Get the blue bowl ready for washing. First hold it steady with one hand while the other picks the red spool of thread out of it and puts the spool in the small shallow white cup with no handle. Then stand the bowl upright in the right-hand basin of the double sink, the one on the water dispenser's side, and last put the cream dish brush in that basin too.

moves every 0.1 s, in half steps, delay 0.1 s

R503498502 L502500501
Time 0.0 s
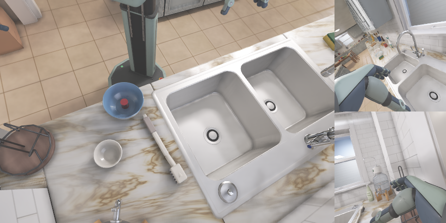C567 R405584329593528476484472405081t513490603i518589604m503590605r489590602e351561429 L550557337511595471407500463081t513510603i518411604m503411605r489410602e497518407

R510506503498498503500t500503501i500497501m500496500r500496500 L494508495500504500500t500497501i500503501m500504500r500504500
R526516505495494509500t500507501i500493501m500493500r500493500 L481520483498512499500t500496501i500502501m500501500r500505500
R544528509491490515500t500510501i500490501m500490500r500490500 L466534469498522496500t500484503i500509502m500505500
R563538511486486525500t500511500i500490500m500489500r500490500 L455546457498530493500t500498500i500502500m500502500
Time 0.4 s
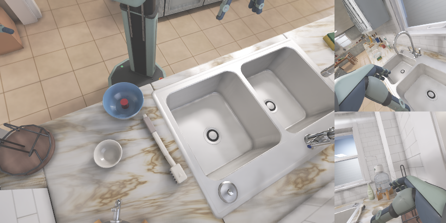C567 R409586329593531478488470406077t513495605i518583606m503584605r490584602e352561428 L547560334510595470405501469081t513507604i518413605m503413605r490414602e498517407

R573546511484484528500t500511500i500490500m500489500r500489500 L451550455496534492500t500493501i500502500m500503500
R577548512482484529500t500504500i500498500m500499500r500494500 L449552458495538494500t500506499i500496499m500501500e492500507
R579550516482484529500t501516500i500491500m500495500r500496500 L450552464496538495500e474504510
R579550516482484529500t500503500i500498500m500497500r500499500 L449548471496538495500e472506506
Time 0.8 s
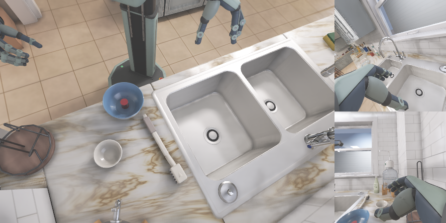C567 R423597332587547484506458410057t513505605i518574606m503575605r490573602e356560421 L536571324507594466400505494074t513503605i518419607m503416605r489415602e499517409

R577550514482482529500t500506500i500498500m500497500r500498500 L451546475498538493500i500498499e479506504
R579550513482482529500t499495500m500499500r500499500 L456544479496538492500e486504502
R579550513484482528500m500499500 L459542481495538494500e490504500
R580550514484484528500 L461540482496538495500
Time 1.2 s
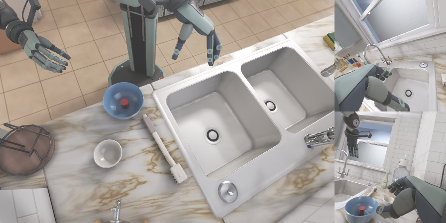C567 R439609335577562487527450418049t513510605i518571606m503572605r490572602e363558412 L525581318502593462403511521077t513506605i517419607m503416605r489415602e494518411

R579550516482484529500 L460540487498538493500
R577550514482484529500 L462540491498538493500
R570546514484484528500 L462538493495538494500e523496487
R561538512487486523500 L464536495495538494500e528494484
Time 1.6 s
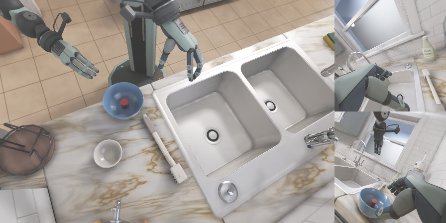C567 R455620337564576487547448429051t512507605i518571606m503571605r490572602e374557403 L516589315496592461413516547076t513506605i517419607m503416605r489415602e493518411

R550530511489490517500 L465536496498538493500
R535522507492492514500 L466536499498538493500
R519512505 L464534500496538492500
L463532502496538492500
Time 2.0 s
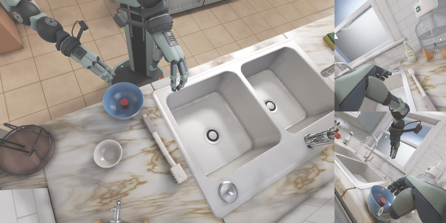C567 R464626339555582486559450436051t512507605i518571606m503571605r490572602e383557397 L509597314489591460430521568076t513506605i517419607m503416605r489415602e498517408

R499500504500500500500 L465532503498538493500
L468532506498538493500
R500498503 L469532507496538495500e511504476
L469530507496538495500
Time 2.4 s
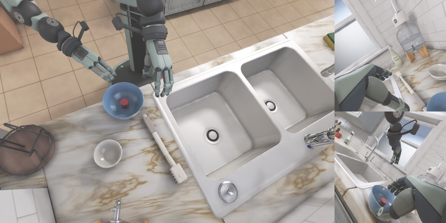C567 R464627339555582486559450436051t512507605i518571606m503571605r490572602e384557396 L501605314483591462453526584076t513506605i517419607m503416605r489415602e500517404

L470530510496538492500
L469530511496538492500
L470528512498538493500
L470528512498538493500
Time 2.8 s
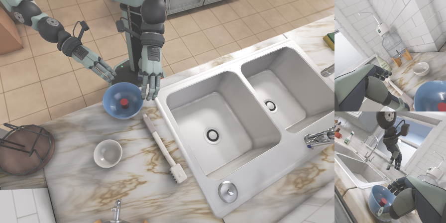C567 R464626339555582486559450436051t512507605i518571606m503571605r490572602e384556397 L494611316478591465479530593077t513506605i517419607m503416605r489415602e505518399

L472528514496538495500
L472528514496538495500
L472528514496538492500
L471526515496538492500
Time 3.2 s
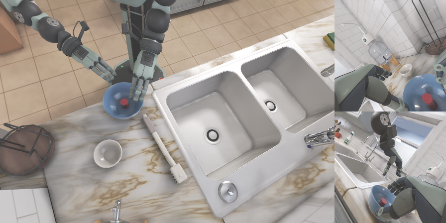C567 R464626339555582486559450436051t512507605i518571606m503571605r490572602e384556397 L488617319473591470507533594077t513506605i517419607m503416605r489415602e516521391

L471526518496538492500
L473526519498538493500
L475522516498534493500
L479518514496530495500
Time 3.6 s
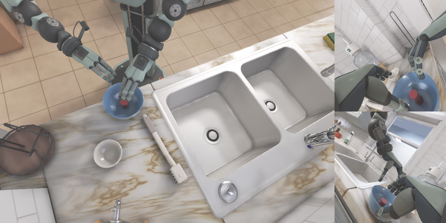C567 R464627339555582486559450436051t512507605i518571606m503571605r490572602e384556397 L482623322470592476533534588077t513506605i517418607m503416605r489415602e526526383

L482514514498524496500
L489510511498516499500
L492504507498508499500
hold
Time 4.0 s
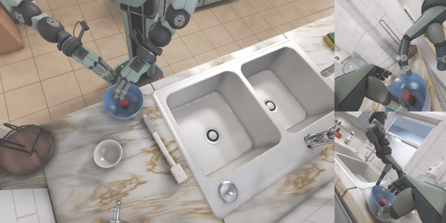C567 R464627339555582486559450436051t512507605i518571606m503571605r490572602e384556397 L479626324469593479547534581077t513506605i517418606m503416605r489415602e530530379

hold
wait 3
R499498504 L499498504
hold
L499498504
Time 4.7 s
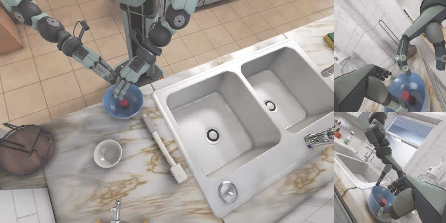C567 R464626339555582486559450436051t512507605i518571606m503571605r490572602e384556397 L479626324469593479547534581077t513506605i517418606m503416605r489415602e530530378

hold
Li500498499
R500502500t500501500i500499500m500498500r500498500 L499500502t500498500i500497499m500502500r500502500
R501516493t500504500i500496500m500495500r500495500 L498508499t500495500i500500499m500505500r500505500
R503532487m500495500r500495500 L495518494i500499499m500505500r500505500
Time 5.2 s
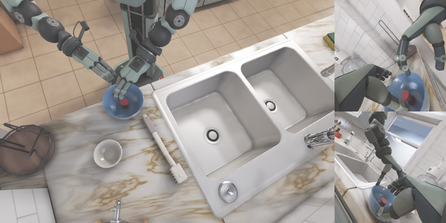C567 R464627339555582486559450436050t512508605i518571606m503570605r490571602e384557397 L479626324469593479547534581075t513505605i517418606m503417605r490416602e530530378

R504542485i500496500m500495500r500495500 L494528488t500496500i500499499m500505500r500505500
R505542484t500503500i500495500m500495500r500495500 L493530487t500496500m500505500r500505500
R505538486t500504500i500495500m500495500r500495500 L494530488t500496500i500497498m500505500r500505500
R507534491497500500500i500494500m500495500r500495500 L495530494t500496500i500492498m500505500r500505500
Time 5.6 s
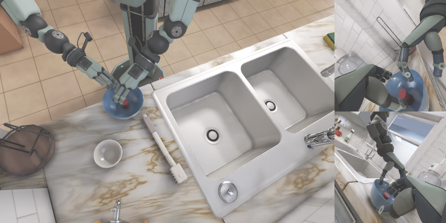C567 R465636335555582486559450436040t512512605i518565606m503564605r490564602e386563393 L478632321469593479547534581065t513499605i517421607m504423605r490423602e529535373

R505530494t500505500i500494500m500495500r500495500 L495528496t500496500m500505500r500505500
R504524495t500505500i500494500m500495500r500495500 L495524496t500496500m500505500r500505500
R503514500t500505500i500493500m500495500r500495500 L497524498t500496500m500505500r500505500
Rt500506500i500493500m500495500r500495500 L498526499t500496500m500505500r500505500
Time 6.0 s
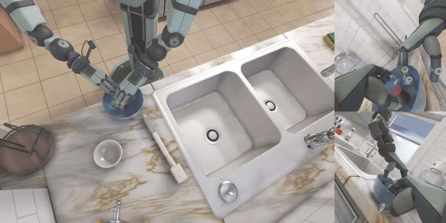C567 R467642333555582486559450437028t512517605i518557606m504557605r490558602e388570390 L477638320469593479547534581061t513495605i517413605m504429605r490429602e528540368

R499498502t500506500i500493500m500495500r500495500 L498526499t500496500m500505500r500505500
Rt500506500i500493500m500495500r500495500 L496522499t500496500m500505500r500505500
Rt500506500i500493500m500494500r500495500 L497520500m500505500r500505500
Rt500506500i500494500m500494500r500495500 L499516502t500496500m500505500r500505500
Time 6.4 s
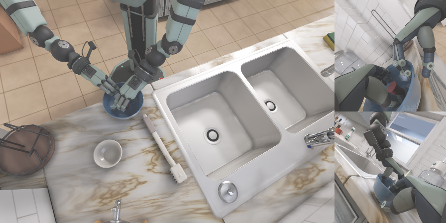C567 R467642333555582485559450437014t513524605i518550606m504551606r490552602e388570390 L476644319469593479547534581053t513490605i517413605m504436605r490435602e527545364

Rt500506500i500498499m500494500r500495500 L499508502m500505500r500505500
R499500504t500507500m500494500r500494500 Lt500496500m500505500r500505500
Rt500507500m500497500r500494500 Lt500497500m500505500r500505500
Rt500507499m500500499 Lt500496500m500505500r500505500
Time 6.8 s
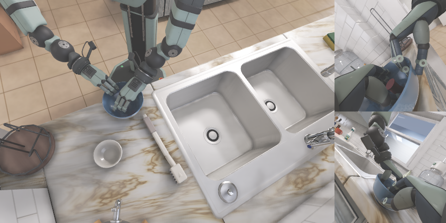C567 R467642332555582485559450437003t513531605i518547606m503545606r490546603e389570390 L477646319469593479547534581046t513486605i517413605m504442605r490441602e527547362

Rt500506498i500495499m500497498r500498499 Lt500496500m500505500r500505500
Rt501511495i499491497m500494497r501496498 Lt500496500m500505500r500505500
Rt502517492i499488495m500492496r501495498 Lt500496500m500505500r500505500
Rm501494497 Lt500496500m500505500r500505500
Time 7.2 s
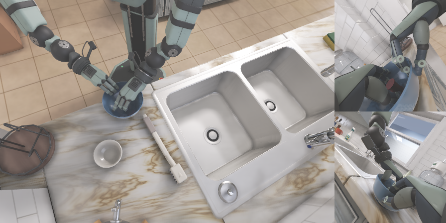C567 R467642333555582486559450437000t513533605i517546605m503544605r490545603e389570390 L477646319469593479547534581040t513482605i517413605m504447606r490447602e527547363

Ri500490496 Lt500497499i500502501m500501499r500488500
Lt500491498i500505502m500502499
Rr500496498 Lt501486496i500508502m500504497
Li500507502
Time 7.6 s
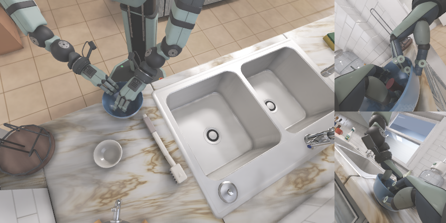C567 R467642333555582486559450437000t513533604i519545605m504544605r490544603e389570390 L476646319470593479547534581035t513479604i517417606m503448606r490438602e527547363

Lt500489497i500505501m500508497
Lt499491498
Lt498492498m501509497r500501500
hold
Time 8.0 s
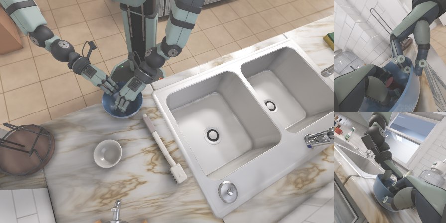C567 R467642333555582486559450437000t513533604i519545605m504544605r489544603e389570390 L476646319470593479547534581028t514476603i517424608m503447606r490436602e527547363

L500494503t498491498i500501500m501509497
L501476506
L501452506t498490497i500501500m500510496
L502426501498498499500t498489497i500501500r500501500
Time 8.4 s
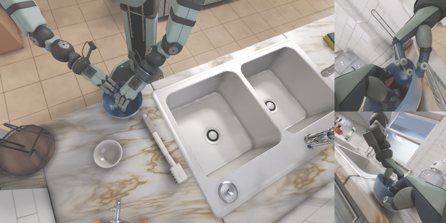C567 R467642333555582486559450437000t513533604i519545605m504544605r489544602e389570390 L477643319469593479547534581027t514476604i517425608m503447606r490437602e527545364

L499414492501494498500i500501500m501511496
L491428460504482495500
L478450427502472494500
L469474406502466494500
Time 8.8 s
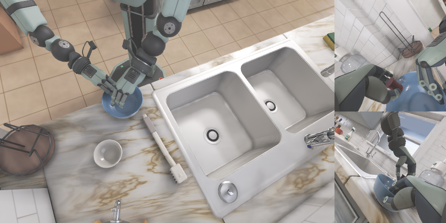C567 R467642333555582485559450437000t513533604i519545605m504544605r489544602e388570390 L476628313473594478541532585026t514476604i517426608m504448606r490438602e524532374

L469492400504464495500
L470498398504464495500
Rt500517493i498490496m499496499r501496498 L470500401504464495500
L472502402502466494500
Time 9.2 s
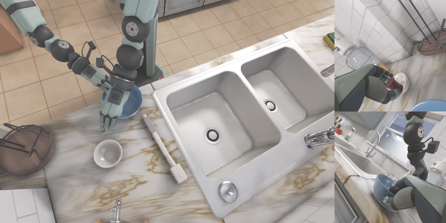C567 R467642333555582486559450437000t513533604i519545605m504544605r489544602e389570390 L470626291483595475520529594026t514476604i517426608m504448606r490438602e506535372

L473508408502468494500
L478522424502472497500
L483534447501480498500
L492536471500488497500
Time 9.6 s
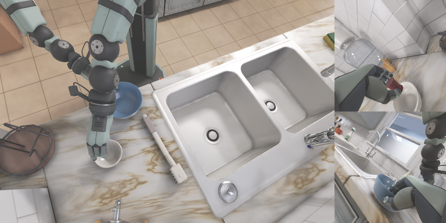C567 R467642333555582486559450437000t513533604i518545605m503544606r490544602e389570390 L465630272493596474499526597026t514476604i517426608m504448606r490438602e492551364

L499530489
L500516500t498489497i500501500m500511495r500501500
hold
hold
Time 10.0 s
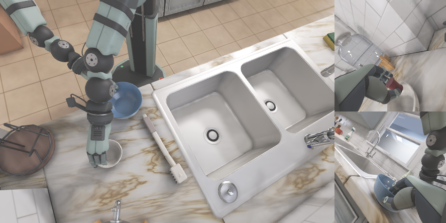C567 R467642333555582485559450437000t513533604i518545605m503544606r490543602e389570390 L465635270494596474497526596026t514476604i517427608m504448606r490438602e490555362

L508504516
L513512525
L513520523500500503500
L507528513
